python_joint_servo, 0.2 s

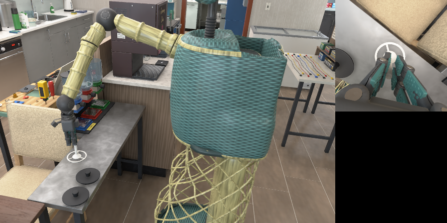R joints 111 8 33 97 -63 -38 49, 721 -13 106, -1 0 -100, 25 -97 0, 13. Torso joints 728. Base. Camera 126 1157 952, 6 -88 -46, -99 -10 4
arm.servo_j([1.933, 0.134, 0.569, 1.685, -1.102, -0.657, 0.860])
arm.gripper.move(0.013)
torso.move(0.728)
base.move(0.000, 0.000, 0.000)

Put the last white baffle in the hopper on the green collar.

arm.servo_j([1.985, 0.164, 0.577, 1.720, -1.079, -0.680, 0.850])
arm.gripper.move(0.000)
